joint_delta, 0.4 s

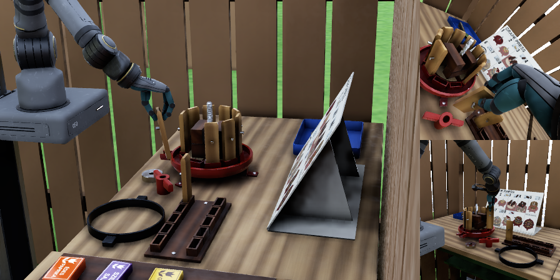R joints 65 20 34 118 55 33 -101, 462 -128 209, 10 9 -99, 92 38 13, 8, tips 13 26 104, 20 46 105, 5 47 105. Torso joints 576. Base. Camera 984 -1471 670, -27 90 -35, 96 27 -4

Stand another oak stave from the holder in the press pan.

R506594570529579512325492t501507498i499496498m500497499 B500500500
